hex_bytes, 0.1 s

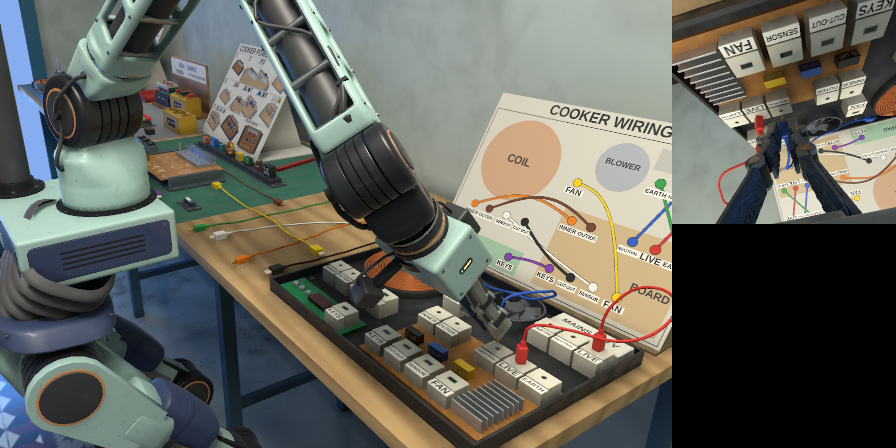R 181 373 619, 54 76 36, -55 0 83, 11. Base. Camera 1257, 0 38 93, 100 0 0

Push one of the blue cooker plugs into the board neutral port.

7C98077D3800800800FFF800800800
